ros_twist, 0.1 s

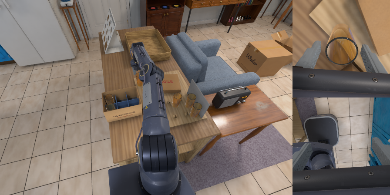R 370 -317 594, 0 0 -100, 0 -100 0, 110. L 132 841 113, 0 0 -100, 71 -70 0, 73. Base. Head 76 52. Camera -10 75 829, 15 60 -79, 97 -25 0

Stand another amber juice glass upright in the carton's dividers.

right_twist: {linear: {x: 0.000, y: 0.000, z: 0.000}, angular: {x: 0.00, y: 0.00, z: 0.00}}
right_gripper: {position: 0.110}
left_twist: {linear: {x: 0.000, y: 0.000, z: 0.000}, angular: {x: 0.00, y: 0.00, z: 0.00}}
left_gripper: {position: 0.033}
cmd_vel: {linear: {x: 0.000, y: 0.000}, angular: {z: 0.00}}
head: {pan: 0.00, tilt: 0.00}
